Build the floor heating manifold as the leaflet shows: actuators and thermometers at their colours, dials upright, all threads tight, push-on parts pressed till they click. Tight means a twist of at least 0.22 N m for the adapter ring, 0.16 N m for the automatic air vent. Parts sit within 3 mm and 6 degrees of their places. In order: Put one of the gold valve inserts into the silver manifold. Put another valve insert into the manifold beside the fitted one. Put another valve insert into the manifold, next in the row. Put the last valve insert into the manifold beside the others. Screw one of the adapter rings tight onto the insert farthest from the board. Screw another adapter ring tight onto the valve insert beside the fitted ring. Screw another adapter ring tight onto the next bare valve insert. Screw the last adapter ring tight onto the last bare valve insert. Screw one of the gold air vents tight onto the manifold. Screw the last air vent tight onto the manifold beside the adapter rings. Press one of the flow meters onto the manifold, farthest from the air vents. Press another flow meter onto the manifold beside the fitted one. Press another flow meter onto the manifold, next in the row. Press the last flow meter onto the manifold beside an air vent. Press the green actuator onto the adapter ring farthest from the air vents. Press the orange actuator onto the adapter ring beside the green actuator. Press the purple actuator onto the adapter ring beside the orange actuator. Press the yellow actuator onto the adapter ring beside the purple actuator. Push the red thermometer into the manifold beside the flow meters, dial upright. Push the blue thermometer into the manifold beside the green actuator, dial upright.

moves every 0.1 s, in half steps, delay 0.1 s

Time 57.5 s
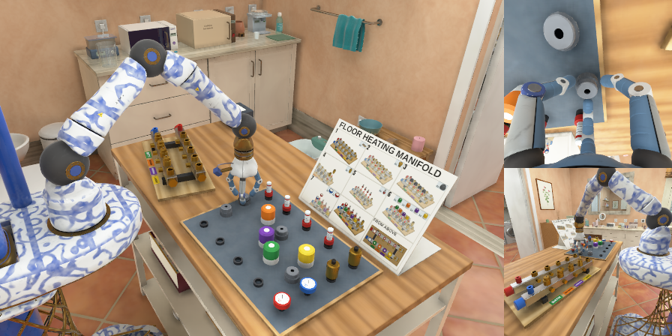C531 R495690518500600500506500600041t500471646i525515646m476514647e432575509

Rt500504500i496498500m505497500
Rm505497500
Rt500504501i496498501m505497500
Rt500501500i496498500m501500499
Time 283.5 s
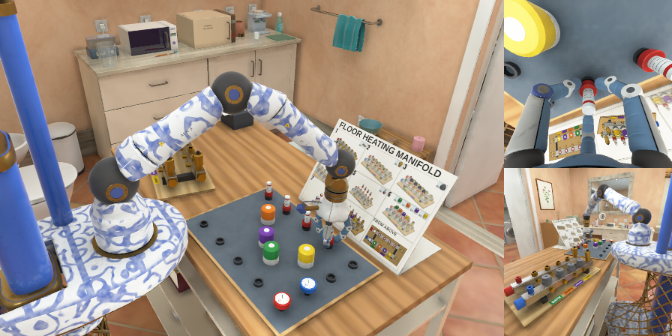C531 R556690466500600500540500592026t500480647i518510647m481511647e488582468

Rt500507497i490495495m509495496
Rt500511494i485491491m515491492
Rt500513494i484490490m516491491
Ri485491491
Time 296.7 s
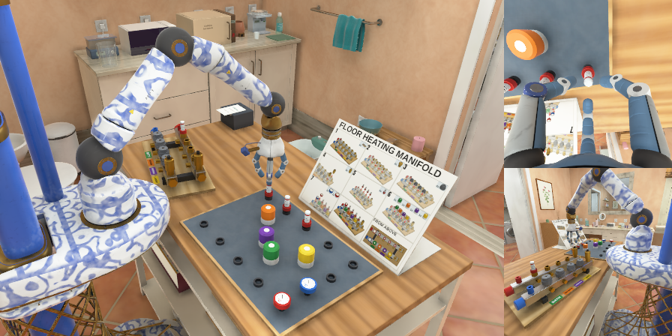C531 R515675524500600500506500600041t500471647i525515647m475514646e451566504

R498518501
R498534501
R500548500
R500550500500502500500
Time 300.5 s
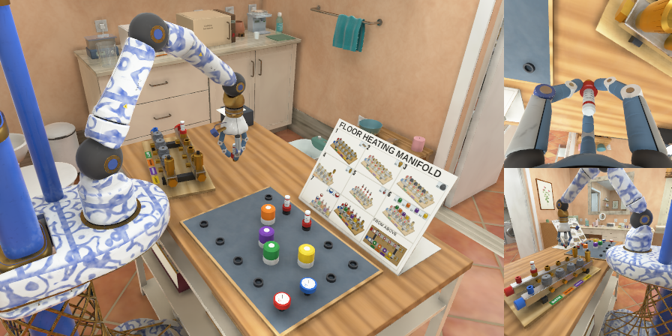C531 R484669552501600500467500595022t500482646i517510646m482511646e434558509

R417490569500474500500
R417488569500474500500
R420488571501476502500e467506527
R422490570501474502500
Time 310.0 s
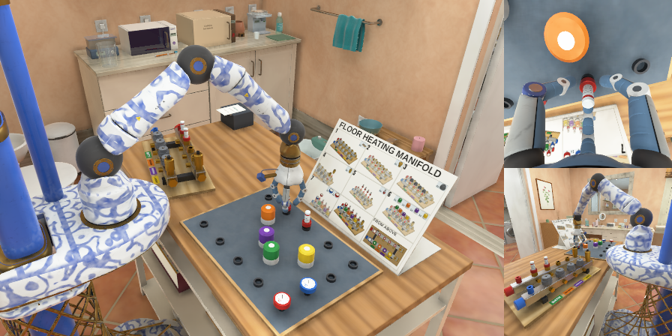C531 R529689504500600500520500598042t500471646i525514647m475515647e464576499

R498506501
hold
Rt500502501i497498500m503498500
Rt500504501i495497500m505497500
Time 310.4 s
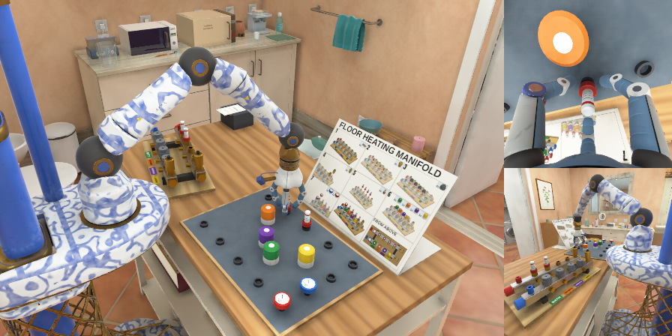C531 R529691504500600500520500598042t500471646i525514647m475515647e465577499

Ri495497500
Rt500506500i495497500m505497500
Rt500506500i495497500m505497500
Rt500506500i495497500m505497500
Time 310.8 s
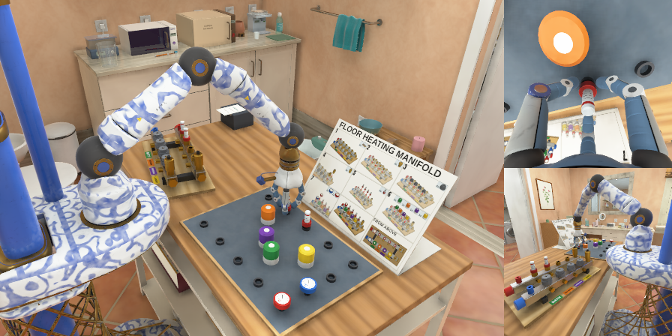C531 R529691504500600500520500598030t500477647i519511647m480512647e465577499

Rt500506500i495497500m505497500
Rt500503498i496498498m504497498
Rt500508496i490495495m510494495
Rt500512494i485491491m516490491
Rt500514493i483490490m518490489
Rm517490490
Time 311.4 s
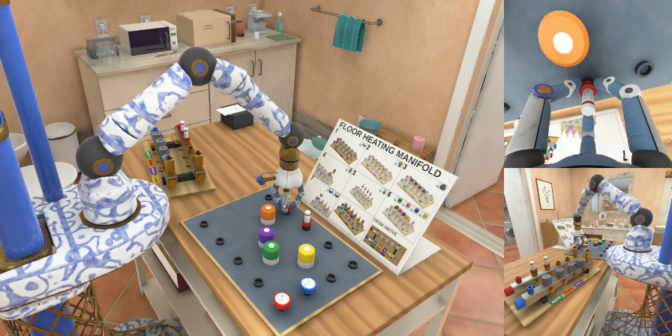C531 R529691504500600500520500598023t500481647i516509647m483510647e465577499

Rt500513494i484491491
hold
hold
R500484500
R500466500
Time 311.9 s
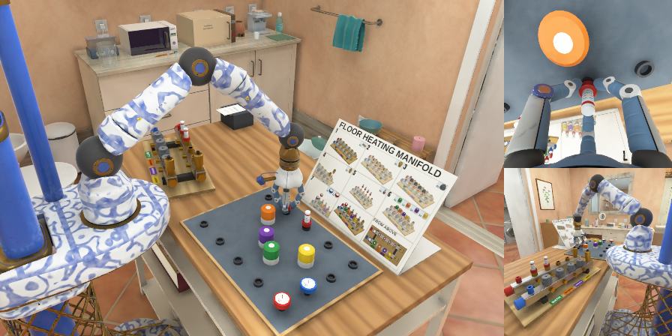C531 R529691504500600500520500598022t500481646i516509646m483510647e465577499

R493452505500496500500e479476501
R483446513501490502500e471470502
R469446526500484500500
R455450538500482500500
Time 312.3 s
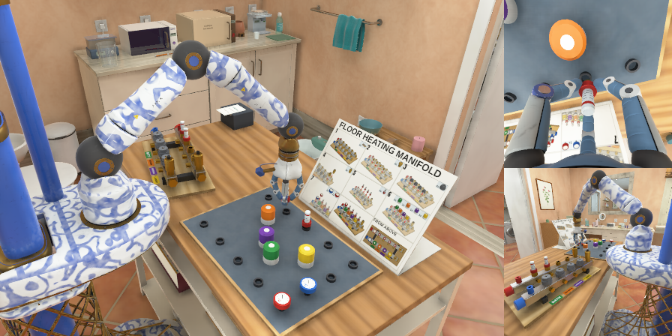C531 R527682506500600500517500599022t500481646i516509646m483510647e461572499

R438456551500480500500
R426466560498478501500
R420474566499476503500
R420482566501476502500
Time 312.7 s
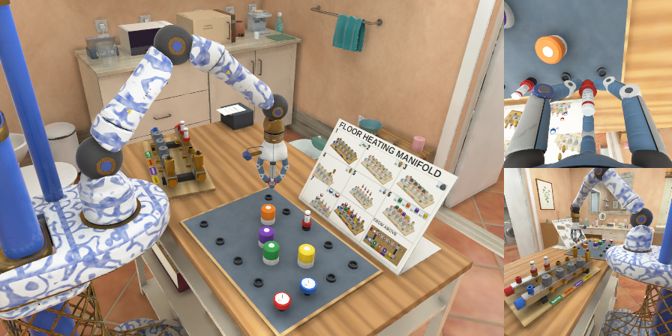C531 R515672516501600500502500600022t500481646i516509646m483510647e450563500

R420486566501476502500
R420488566500478500500
R419490569498478501500
R418490567501476502500e457488516
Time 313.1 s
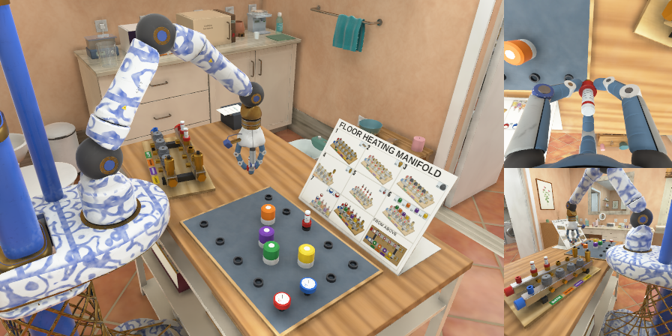C531 R498669531501600500485500599022t500481646i516509646m483510647e439557502

R418490567501476502500i483492491m516489491
R418490567500476500500
R420490566500478500500
R420490566501478502500
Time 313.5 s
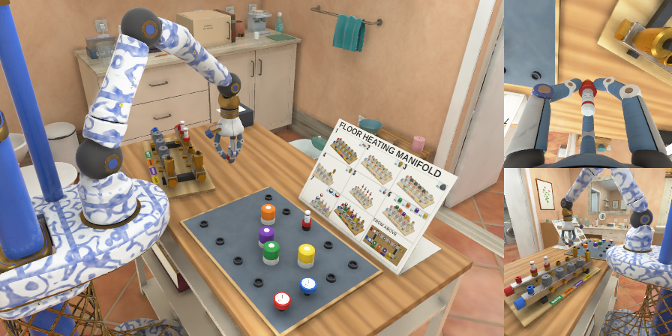C531 R481667546501600500468500595022t500481646i516509646m483510647e430555505

R420490566501476502500
R420490566501476502500
R418490567500476500500
R418492567500478500500
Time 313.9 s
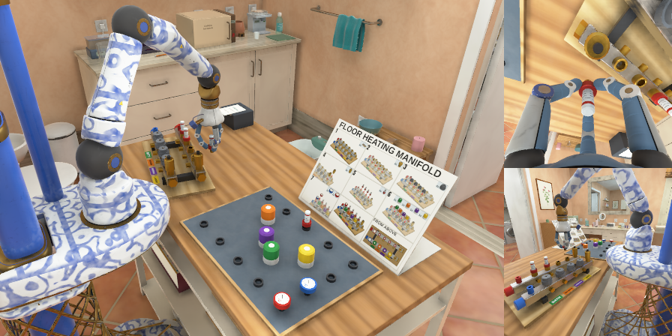C531 R464665560500600500452500588022t500481646i516509646m483510647e424554508

R425498562501480502500
R433504555501482502500
R451514542
R467520527
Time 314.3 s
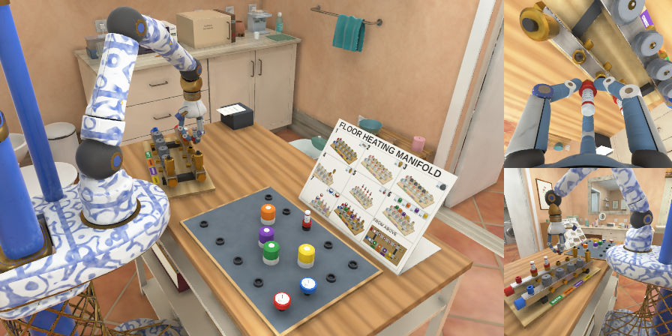C531 R448665574500600500439500580022t500481646i516509646m483510647e419556513

R485516512
R495506504
hold
hold
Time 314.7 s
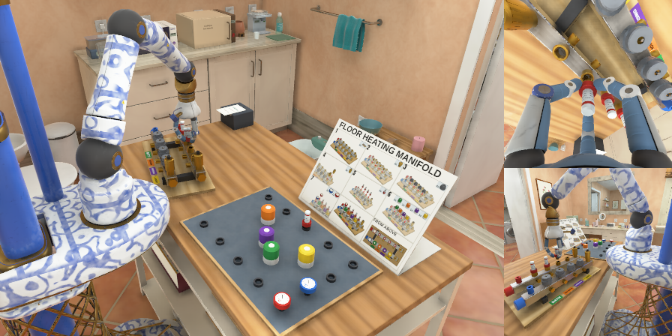C531 R444668578500600500438500579022t500481646i516509646m483510647e419558516

R501508497501498502500
R501518497
R502526499
R500526500
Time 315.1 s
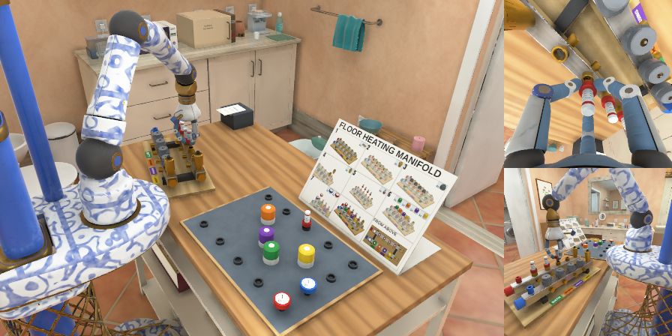C531 R444671578499600500438499578022t500481646i516509646m483510647e419558517

R500514500
R500504500502502499500
hold
hold
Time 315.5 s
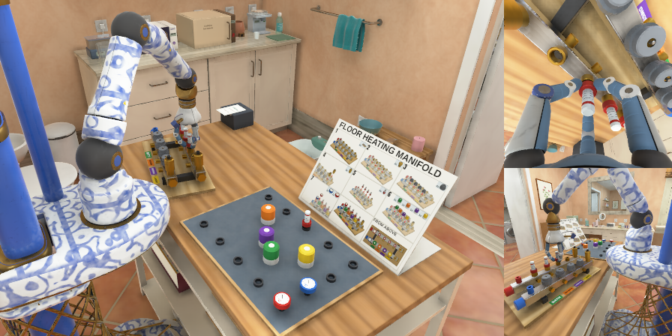C531 R444674578499600501438499579022t500481646i516509646m483510647e420560518

R500506500t500515493i481489489m519487488
R500512500t500517492i479488487m522486486
R500516500t500518491i478487486e497508510
R500518500m523486485e498508511
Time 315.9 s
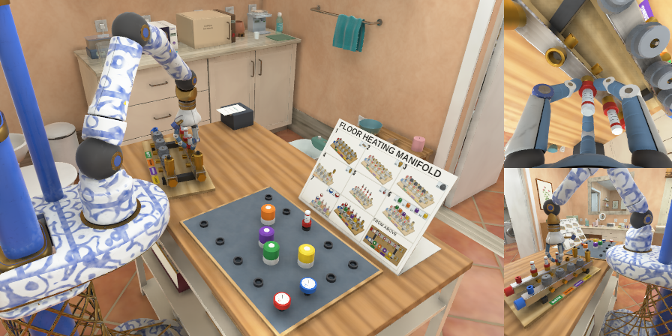C531 R444675578499600501438499579021t500481646i516509646m483510646e420560519

R500520500e500508511
R500524500
R500526500
R500526500m522487487
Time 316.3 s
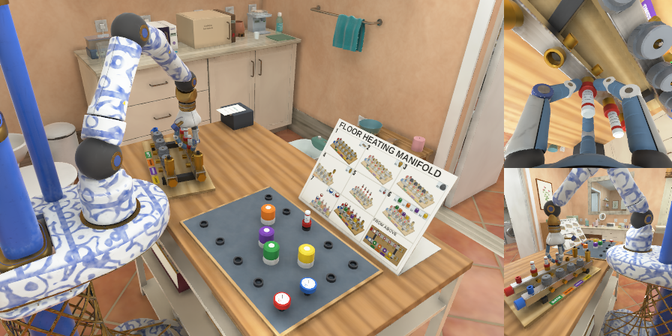C531 R444676578500600502438499579021t500481646i515509645m484510646e420561520

R500526500
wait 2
R500518500
R500508500
R500500500
R500492500
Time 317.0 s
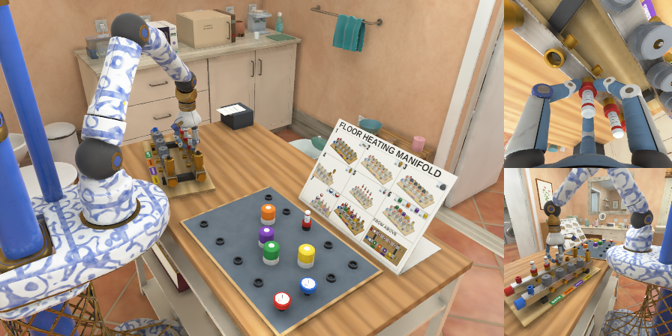C531 R444676578500600501438499579021t500481646i515509645m483510646e420561520

R500492500
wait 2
Rt500509496i488493494m512493494
Rt500500499i499500500m501500500
Rt500499500i501500500m499500500
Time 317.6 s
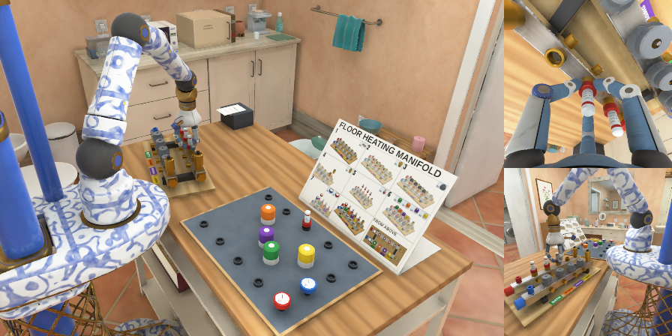C531 R444675578500600501438499579022t500481646i516509646m483510646e420560519

Rt500499500i501501500m499501500
Rt500499500i501501499m499501499
Rt500498499i502501499m498501499
Rt500492500i507504500m494503500
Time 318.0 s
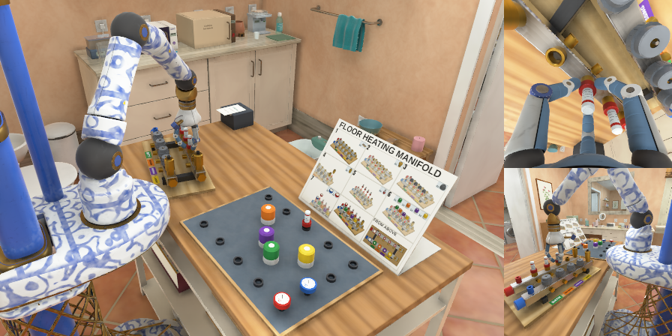C531 R444675578500600501438499579027t500478647i518510647m481511647e419560519

Rt500493500
hold
hold
Ri501501500
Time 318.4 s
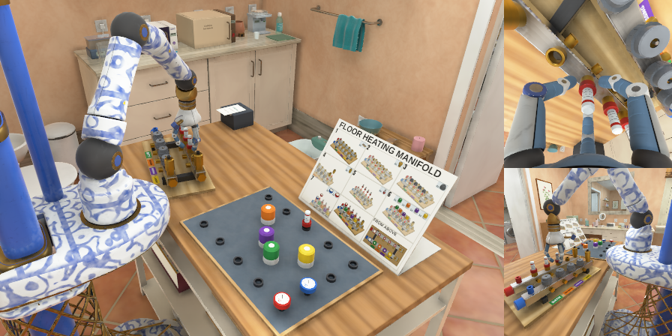C531 R444675578500600501438499579040t500471646i524514646m476514647e419560519

hold
hold
R500474500
R502448499
R504436494
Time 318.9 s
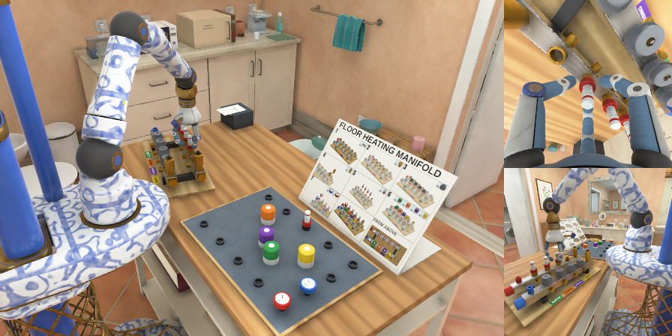C531 R444671578500600501438499579041t500471646i525514647m475514647e419559518

R512438487500502500500
R534456470498510501500
R556476449498518501500
R572492437498522501500
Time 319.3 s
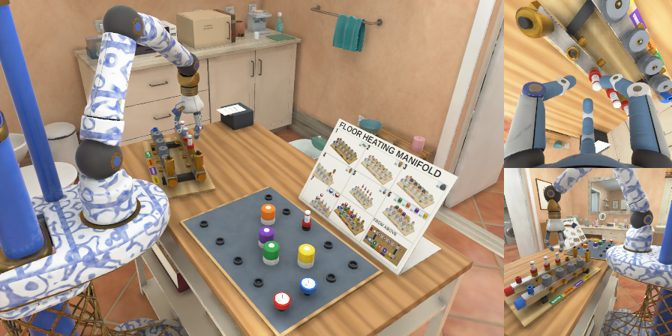C531 R449660573499600501442499582041t500471646i525514647m475514647e418555511

R578498430500524500500
R580500429500526500500
R580502428498526501500
R580504428497524499500
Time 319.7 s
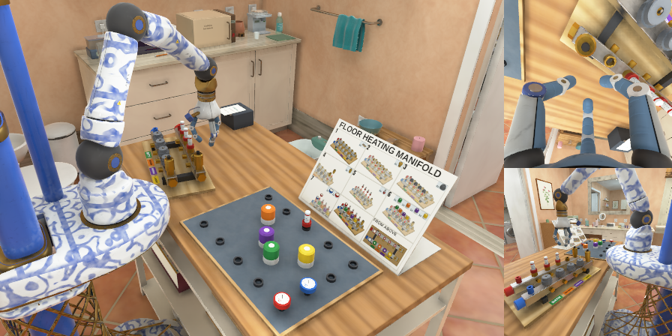C531 R463660560499600501456498590041t500471646i525514647m475514647e423552505

R578506428499524498500e519500489
R578504430500524500500
R578504430498524501500
R580506429497526499500
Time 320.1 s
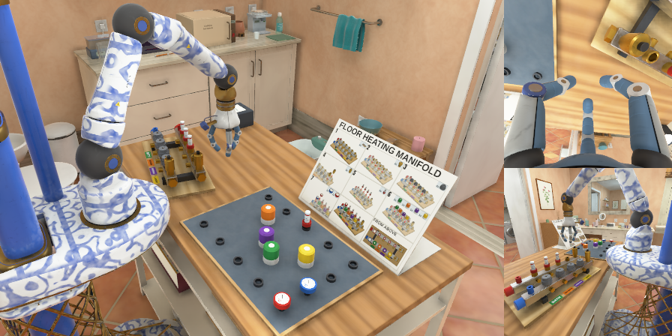C531 R482661542499600501475499597041t500471646i525514647m475514647e428552501

R580506429499526498500
R580506428499524498500
R580504428500524500500
R578504430500526500500
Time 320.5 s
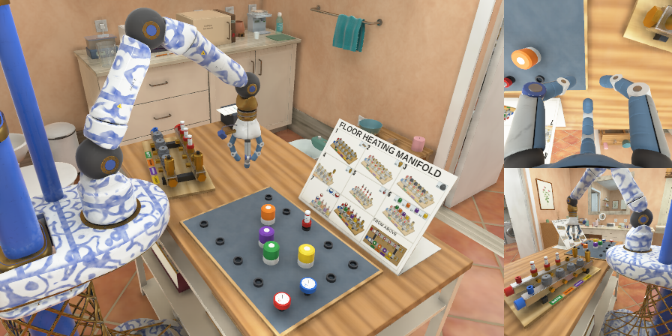C531 R498662526499600501493499600041t500471646i525514647m475514647e435554499

R580504429499526498500
R578506428499524498500
R580506428499524498500e547528495
R580506428499526498500
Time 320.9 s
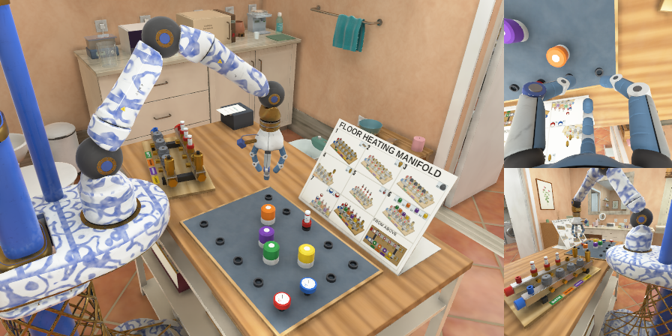C531 R515663511499600501512500599041t500471646i525514647m475514647e445558497

R578506430499526498500
R578510428500524500500
R577516431500524500500
R571528437499522498500
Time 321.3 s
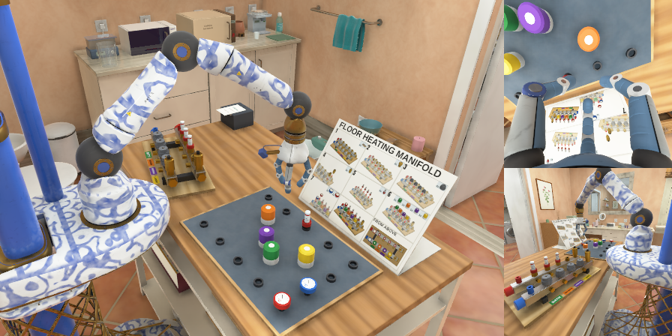C531 R532665495499600500530500595041t500471646i525514647m475514647e457566494

R557538447499518498500
R538542464
R521540482
R509524495
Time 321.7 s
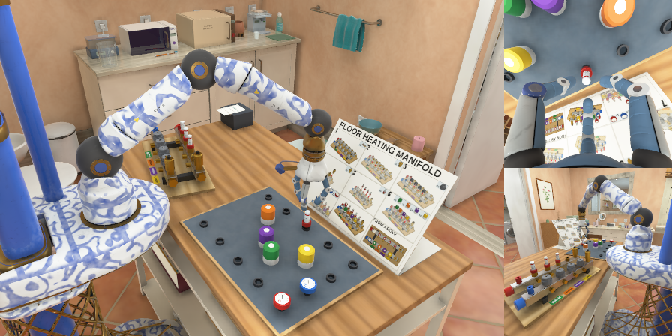C531 R542673485499600500540501592041t500471646i525514647m475514647e468576490

R500508500501500497500
hold
hold
hold
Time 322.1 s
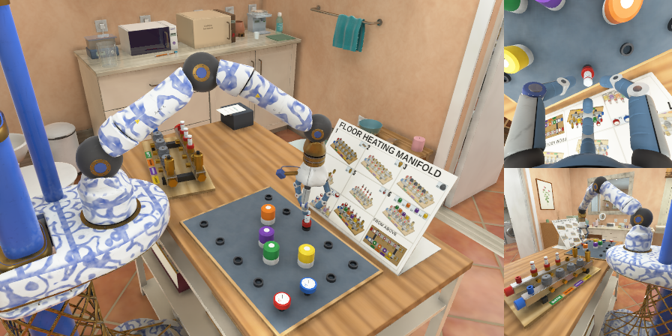C531 R542675485500600501540500592041t500471646i525514647m475514647e469577490

hold
R500508500
R498518501
R498536501
R500548500
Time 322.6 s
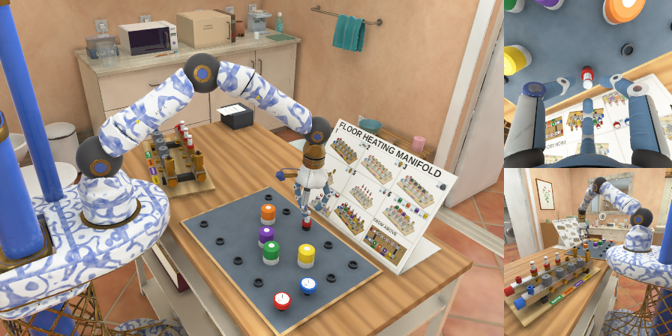C531 R542678485500600500540500592041t500471646i525514647m475514647e469578490

R500550500
R500544500
R498536501e508518510
R500526500
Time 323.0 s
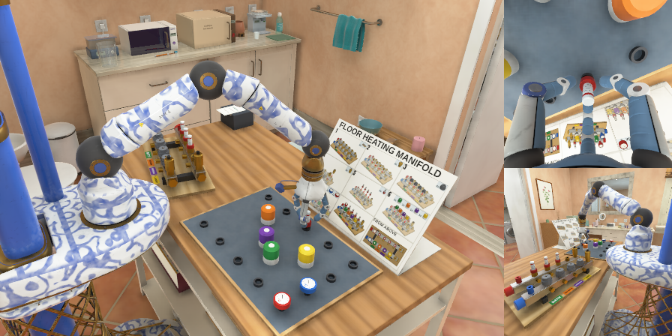C531 R542688485500600500540500592041t500471646i525514647m475514647e473582490

R500514500
hold
hold
Rt500502500i498499500m503499500
Rt500504500i496497500m505497500
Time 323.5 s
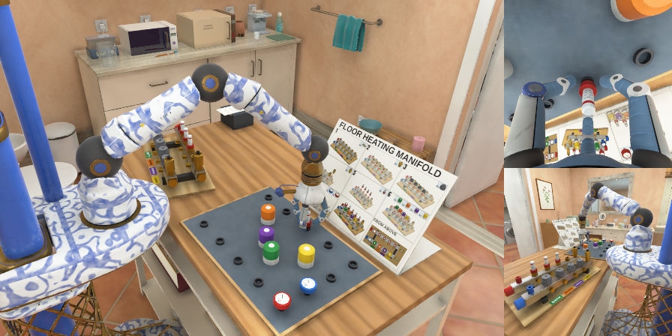C531 R542690485500600500540500592041t500471646i525514647m475514647e473584491

hold
Rt500504500i496497500m505497500
Rt500504500i496498500m505497500
Rt500504500i496498500m505497500
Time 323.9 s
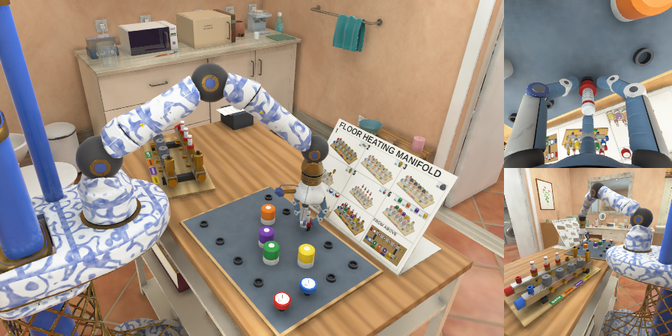C531 R542690485500600500540500592031t500476646i521511647m481511647e473584491

Rt500504500i496498500m505497500
Rt500504501i495498500m501500500
Rt500501500i497498499m504498498
Rt500506497i491495495m510494494
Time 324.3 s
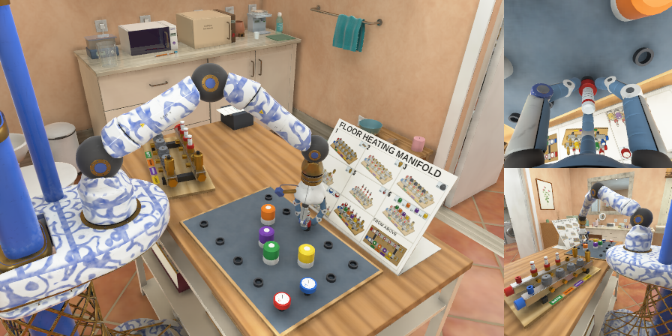C531 R542690485500600500540500592025t500479647i518510647m483510648e473584491

Rt500508495i488493493m514492492
Rm513493494
Ri489494495
Rm512493495
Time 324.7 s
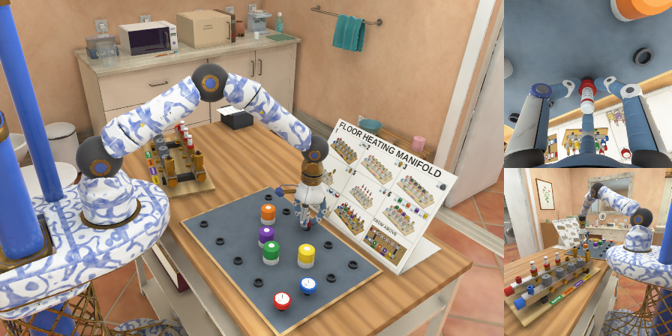C531 R542690485500600500540500592023t500479646i517509646m484509646e473584491

hold
hold
R499484498
R498466501
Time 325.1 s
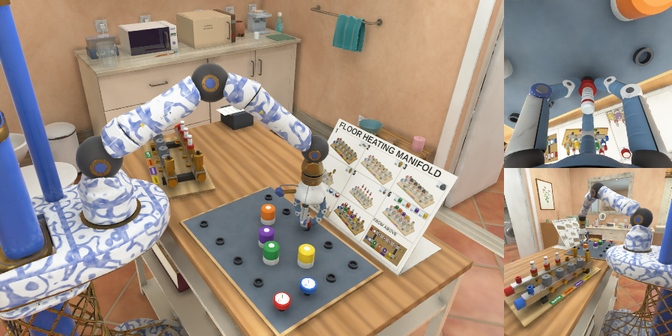C531 R542690485500600500540500592023t500479646i517510646m484509647e473584491

R492450507
R485444516498498501500
R471444532
R458448548500496500500t500509496i488494494m512493493
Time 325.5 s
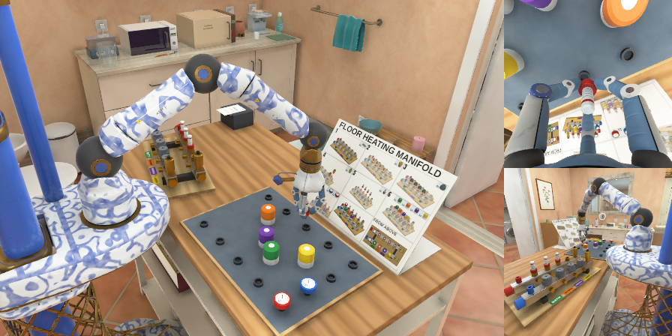C531 R540680487500600500539500592023t500479646i517509646m485509647e470579492

R445456563500496500500
R433464572499496503500t500510496i486493493m514492492
R429472578499496503500t500509497i488494494m512493494
R429478580501496502500t500510496i486493493m513492493
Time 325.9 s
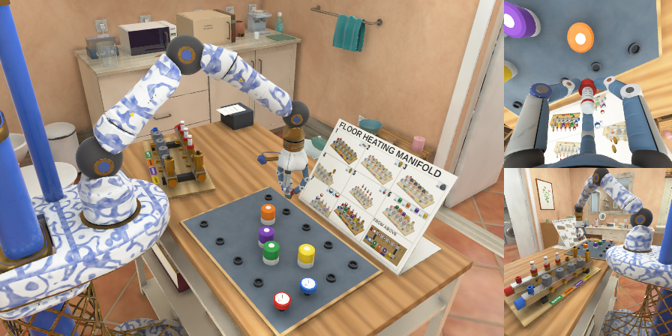C531 R528671502500600500537500593022t500479646i517509646m485509646e459569497

R427484579501496502500t500512495i485492492m515491492e445472529
R427486579500494500500t500510496i486493493m513492493
R425486579t500509496i488494494m511493494
R424486576499496503500t500508497i489495495
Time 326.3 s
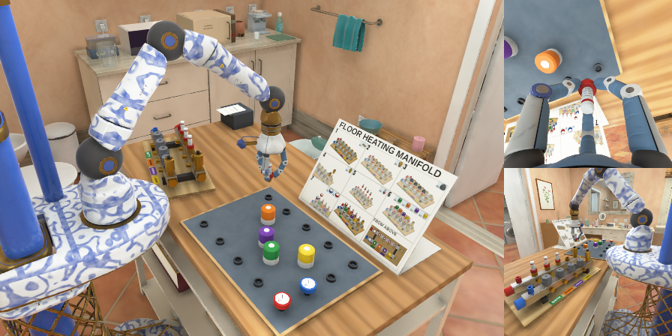C531 R513668519501600500533500594022t500479646i517509646m485509646e446562503

R423486574499496503500
R422486572501496502500
R420486571501496502500
R416488568501494502500
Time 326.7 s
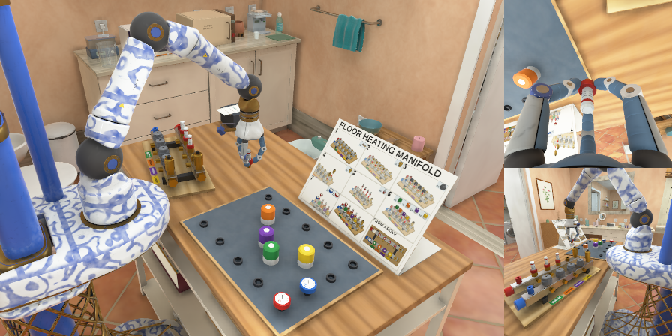C531 R497665535501600500531500595023t500479646i517509646m485508646e436558506

R415486564
R412486561498496501500
R408486556498496501500t500509496m511494495e452488507
R407488554501494502500e454488502
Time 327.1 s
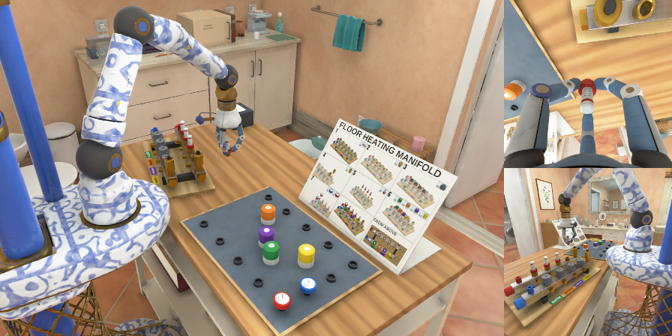C531 R478662549501600499528500596023t500479646i517509646m485508646e426554507

R404490546e459490498
R405494542501496502500i489494495
R415508536500496500500
R430524528
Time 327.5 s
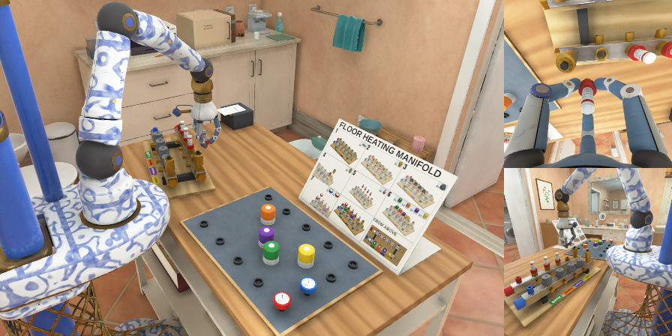C531 R458660559501600500524500597023t500479646i517509646m484509647e416552507

R454536519501498502500
R478538508i488493494m512492494
R493526503t500510496i487493493m513491493
R498508501t500512495i485492492m515491492
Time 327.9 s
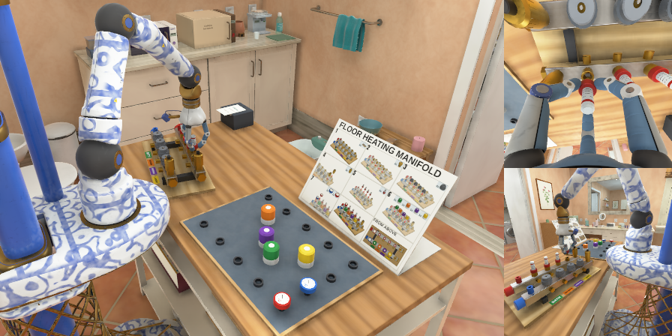C531 R450668563500600500523500597023t500479646i517509646m484509647e414553510

Rt500508497i489494495m511493495
hold
R500500500m511493494
R500506500t500509496
